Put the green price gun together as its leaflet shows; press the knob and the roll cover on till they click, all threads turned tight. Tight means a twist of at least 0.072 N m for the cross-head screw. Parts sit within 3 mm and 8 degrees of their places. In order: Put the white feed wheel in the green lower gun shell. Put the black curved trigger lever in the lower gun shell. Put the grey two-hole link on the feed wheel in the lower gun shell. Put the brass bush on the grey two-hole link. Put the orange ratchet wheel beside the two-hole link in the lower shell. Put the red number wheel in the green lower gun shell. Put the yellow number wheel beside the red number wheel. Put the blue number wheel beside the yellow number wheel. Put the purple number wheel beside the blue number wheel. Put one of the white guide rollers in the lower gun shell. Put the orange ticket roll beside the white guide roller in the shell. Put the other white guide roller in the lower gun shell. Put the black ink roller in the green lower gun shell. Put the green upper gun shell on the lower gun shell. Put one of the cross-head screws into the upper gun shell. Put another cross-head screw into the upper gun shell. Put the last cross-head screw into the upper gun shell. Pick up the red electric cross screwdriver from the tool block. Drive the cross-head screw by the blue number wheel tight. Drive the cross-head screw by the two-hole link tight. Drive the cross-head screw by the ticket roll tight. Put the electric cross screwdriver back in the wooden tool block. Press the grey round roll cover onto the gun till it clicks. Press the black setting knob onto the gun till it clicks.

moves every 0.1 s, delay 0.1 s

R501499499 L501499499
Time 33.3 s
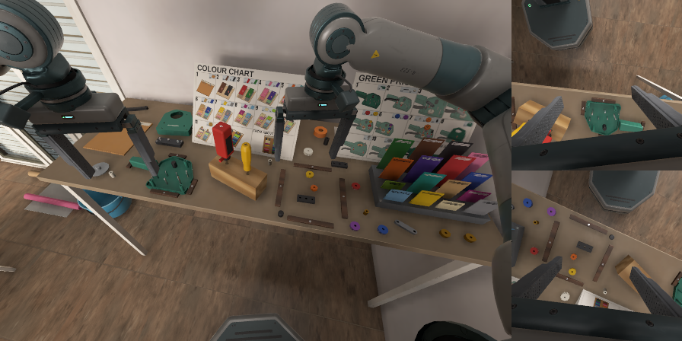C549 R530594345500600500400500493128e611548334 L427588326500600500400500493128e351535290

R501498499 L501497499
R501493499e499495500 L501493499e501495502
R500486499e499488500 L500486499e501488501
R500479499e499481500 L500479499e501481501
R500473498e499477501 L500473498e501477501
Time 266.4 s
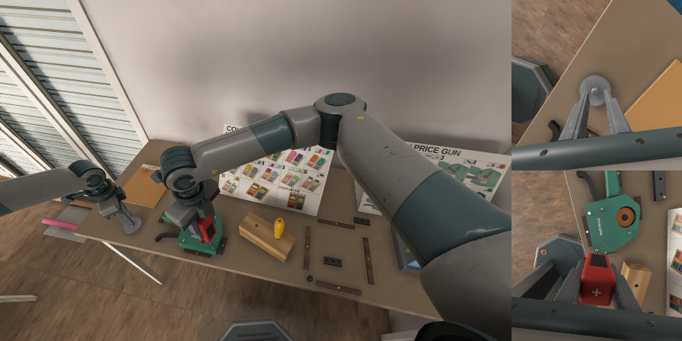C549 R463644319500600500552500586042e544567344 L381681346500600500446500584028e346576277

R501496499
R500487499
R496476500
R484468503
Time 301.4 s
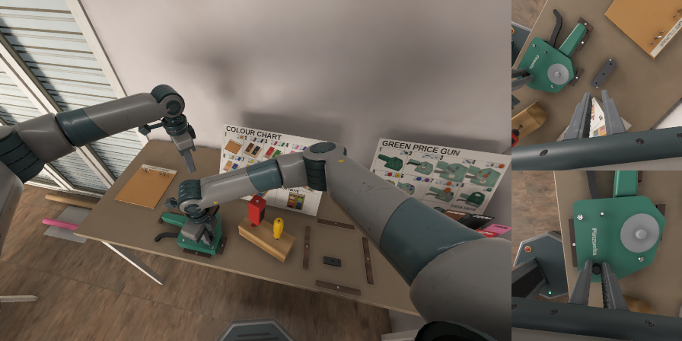C549 R458680327500600500538500592018e541594337 L440643378500600500446500584019e379569319

R502512499
R501499500
R501499499
hold
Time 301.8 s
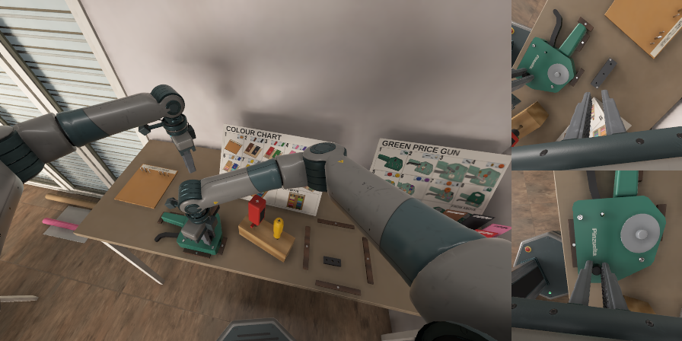C549 R459680327500600500538500592017e541594336 L440643378500600500446500584019e380569319

hold
hold
hold
hold
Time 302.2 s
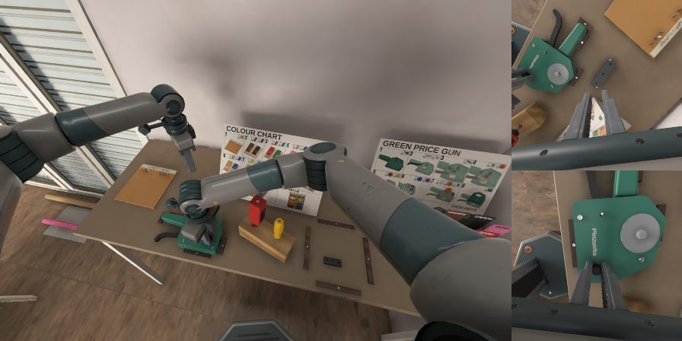C549 R459680327500600500538500592017e541594336 L440643378500600500446500584019e380569318

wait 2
R502498499
R501496499
R501494499
R500491499
R500491499
R500490500
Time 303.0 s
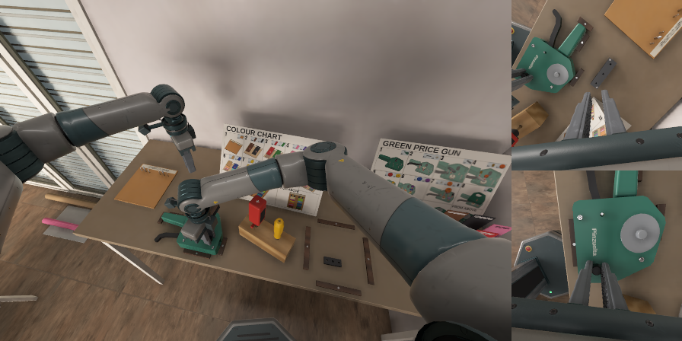C549 R459678326501600500538500592017e541593336 L440643378500600500446500584019e380569318

R500492500
hold
hold
R500500499
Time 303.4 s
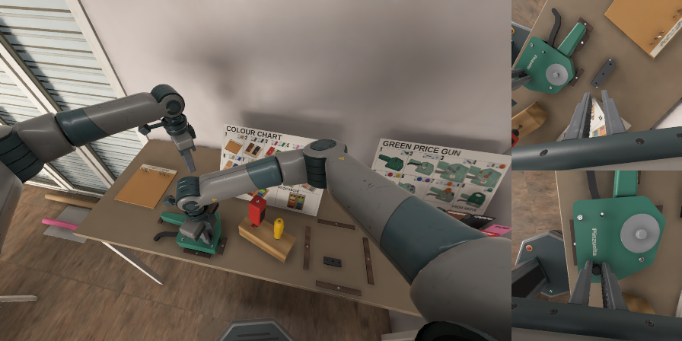C549 R459677327501600500538500592017e541592337 L440643378500600500446500584019e380569318

R500501499
R501502499
R501502499
R501503499
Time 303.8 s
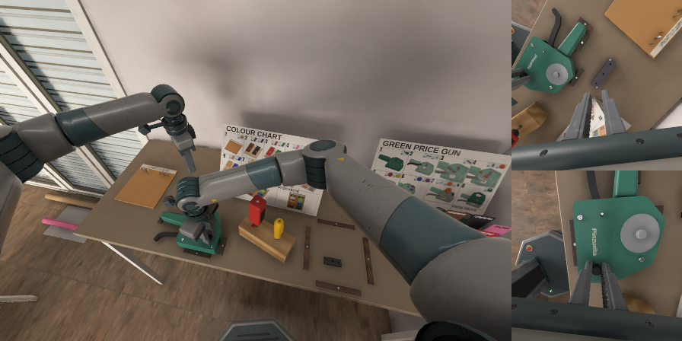C549 R459677327501600500538500592017e541593336 L440643378500600500446500584019e380569318

R501504499
R501503499
R501503499
R501503499
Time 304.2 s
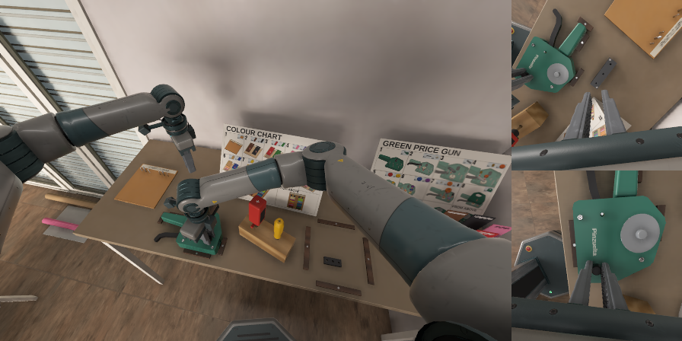C549 R459679327500600500538500592017e541594336 L440643378500600500446500584019e380569318

R501503499
R501503499
R501504499
R501505499
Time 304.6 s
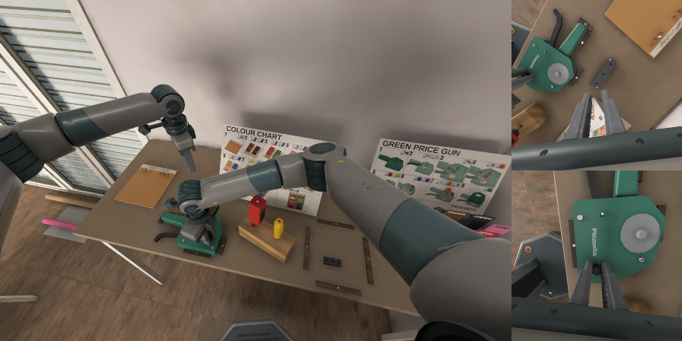C549 R458680327500600500538500592017e541594336 L440643378500600500446500584019e379569318

R501507499
R501508499
R501510499
R501511499
R501513499
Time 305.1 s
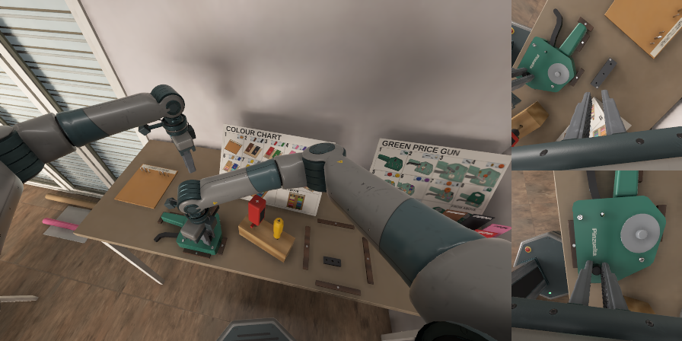C549 R458680327500600500538500592017e540594337 L440643378500600500446500584019e379569319

R501514499
R501500500
hold
hold
hold
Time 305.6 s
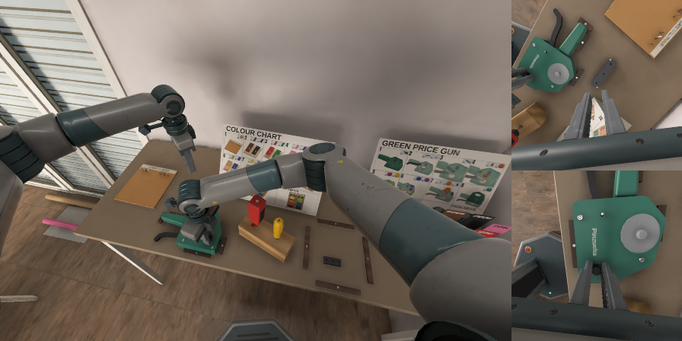C549 R458680327500600500538500592017e541594336 L440643378500600500446500584019e380569318

hold
hold
R501500499
hold
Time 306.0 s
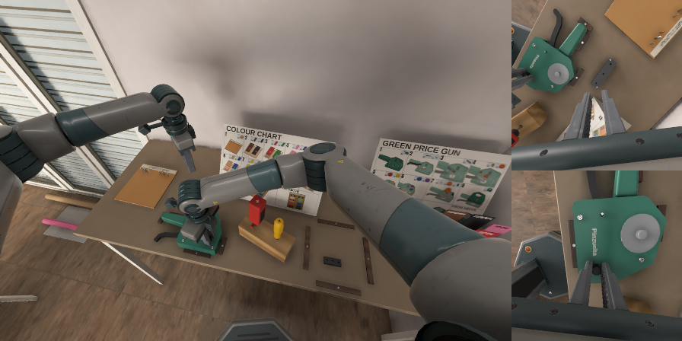C549 R458680327500600500538500592017e541594336 L440643378500600500446500584019e380569318

hold
R501498499
R501496499
R501494500
R501492500
R500491500
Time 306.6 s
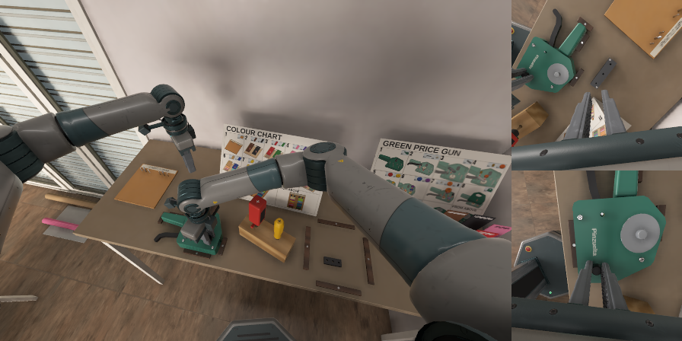C549 R459679327500600500538500592017e541593336 L440643378500600500446500584019e380569318

R500491499501500500500
R501493499
hold
R501499499
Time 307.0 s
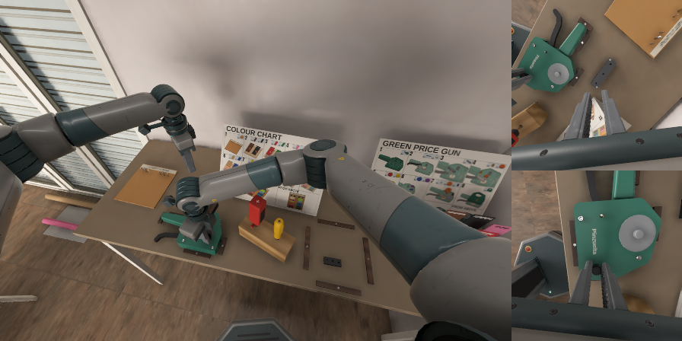C549 R458676327500600500538499592017e541592337 L440643378500600500446500584019e380569318

R501501499
R501502499
R501503499
R501503499
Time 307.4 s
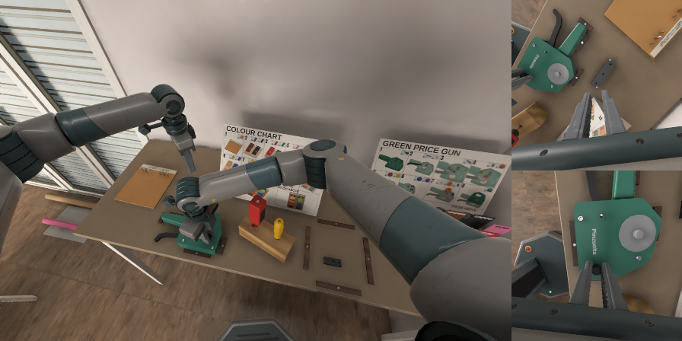C549 R458677327500600500538499592017e541592337 L440643378500600500446500584019e380569318

R501504499
R501504499
R501504499
R500505499
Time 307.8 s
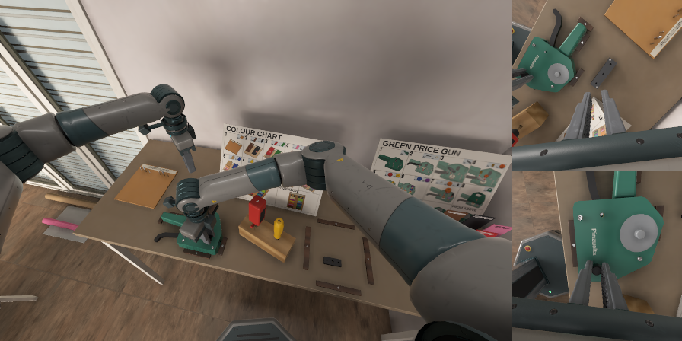C549 R458679327501600500538499592017e540593336 L440643378500600500446500584019e379569318

R500504499
R500504499
R500504500
R500506500
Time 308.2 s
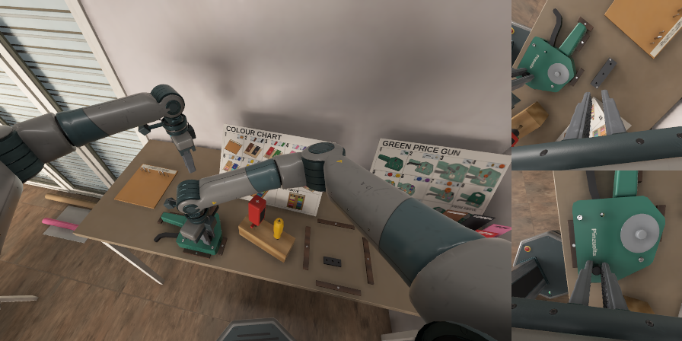C549 R458680327501600500538499592017e540594336 L440643378500600500446500584019e379569318

R500507500
R500508500
R500510500
R500510500
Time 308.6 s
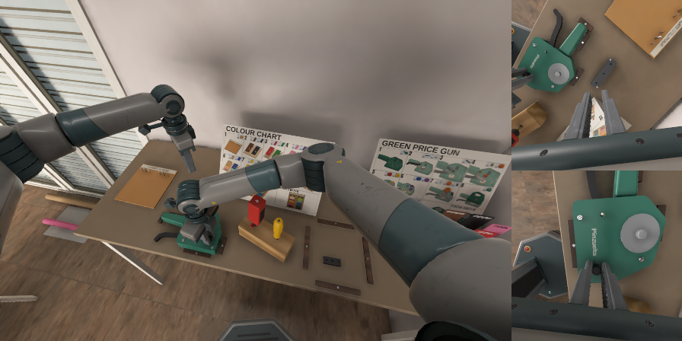C549 R458680327500600500538500592017e540594336 L440643378500600500446500584019e379569319

R500512500
R500513500
R500515500
R500516500
R500500500
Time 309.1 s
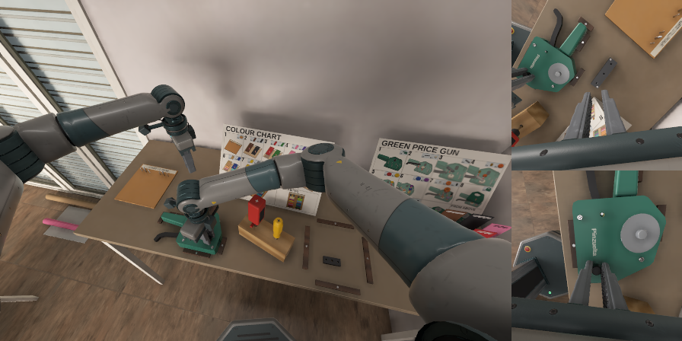C549 R458680328500600500538500592017e539594337 L440643379500600500446500584019e379570320

hold
hold
hold
hold
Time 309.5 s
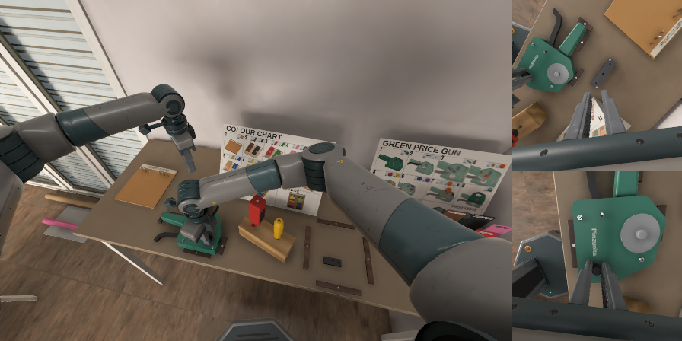C549 R458680327501600500538500592017e540594336 L440643378500600500446500584019e379569318

hold
R500499500
R500498500
hold
hold
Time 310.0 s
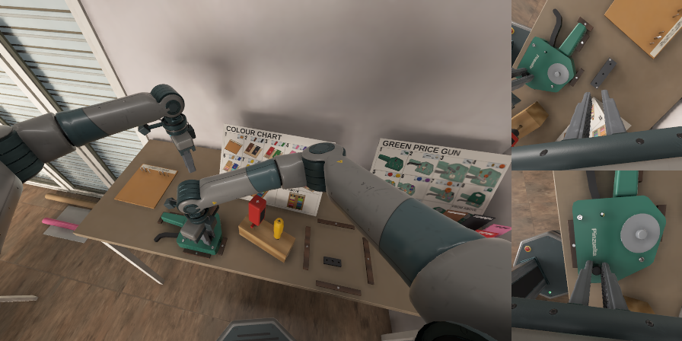C549 R458680327501600500538500592017e540594336 L440643378500600500446500584019e379569318

hold
R501499499
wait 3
R501499499500500500510
R501499499500500500505
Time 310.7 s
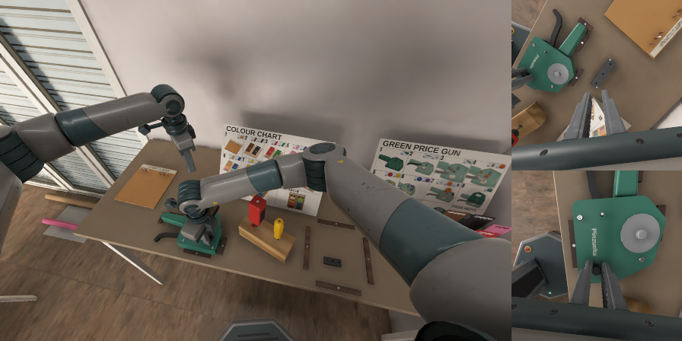C549 R458680327500600500538500592017e541594336 L440643378500600500446500584019e380569318

hold
hold
R501494499
R501483499
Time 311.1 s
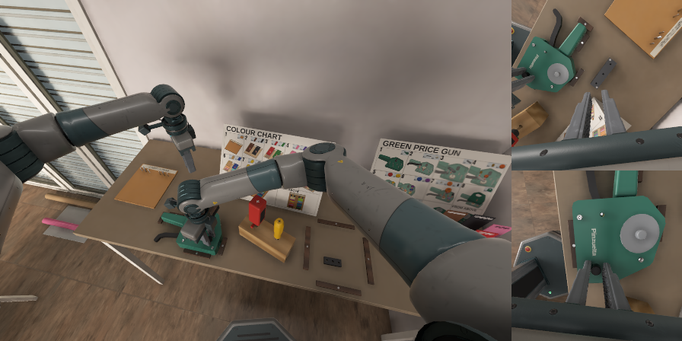C549 R459680327500600500538500592022e541594336 L440643378500600500446500584019e380569318

R502467500
R505451502
R511440504500500501518
R521432507
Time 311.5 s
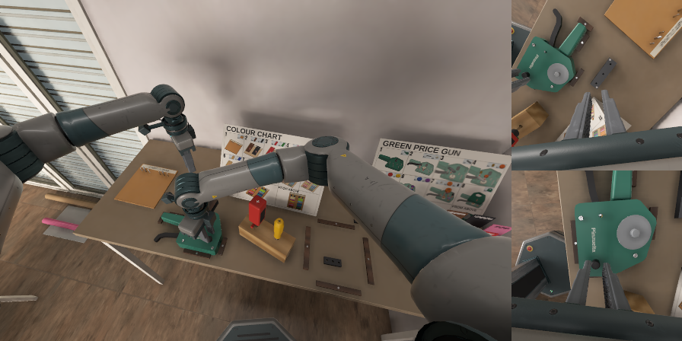C549 R459668327500600500538500592022e543586339 L440643378500600500446500584019e380569318

R531430510
R540430512
R547433512
R553437512
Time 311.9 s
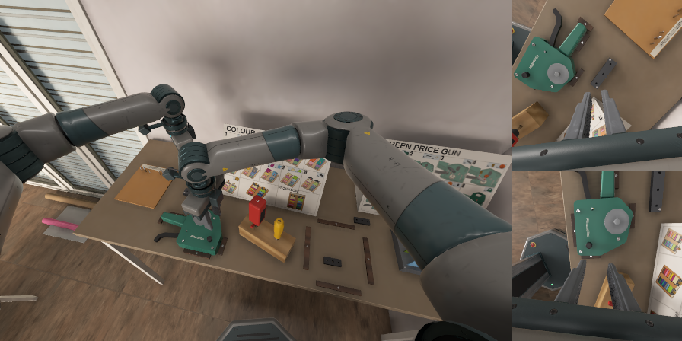C549 R469645331499600501538500592040e556572345 L440643378500600500446500584019e380569318

R558442510
R564448506
R569457501
R574471497
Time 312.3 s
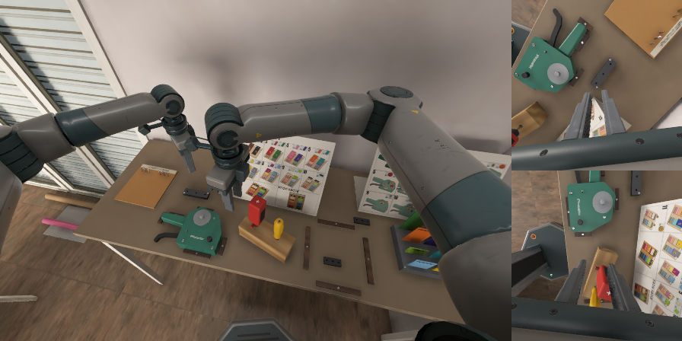C549 R489626335499600501538500592040e577560345 L440643378500600500446500584019e379569318

R573487495
R565505494
R550516495
R532520496
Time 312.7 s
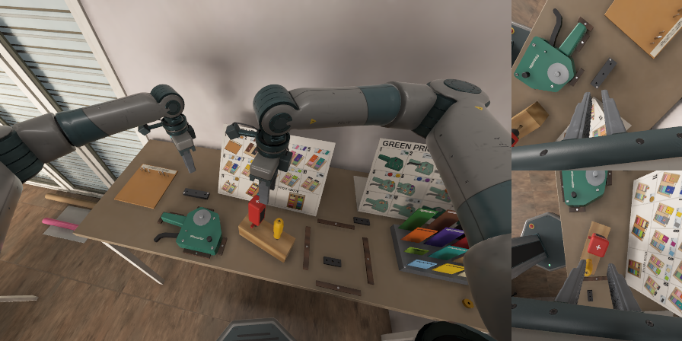C549 R511622334499600501538500592040e598560339 L440643378500600500446500584019e379569318

R517518498e515509492
hold
R502505499
hold
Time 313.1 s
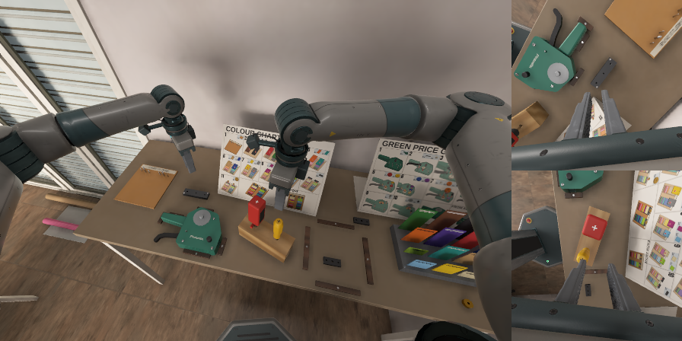C549 R517628334499600500538500592040e602563337 L440644378500600500446500584019e379569318

hold
hold
hold
hold
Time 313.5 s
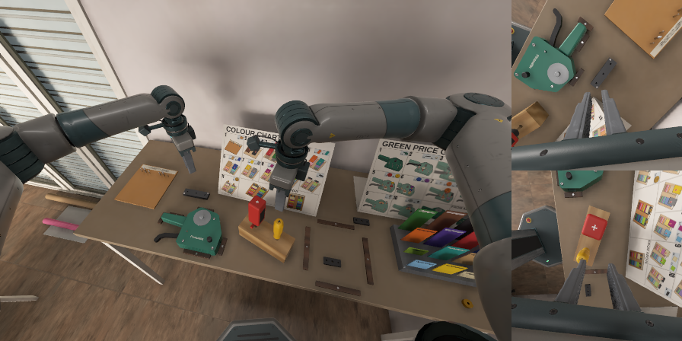C549 R518628334499600500538500592040e602563337 L440644378500600500446500584019e379570318

hold
hold
hold
hold
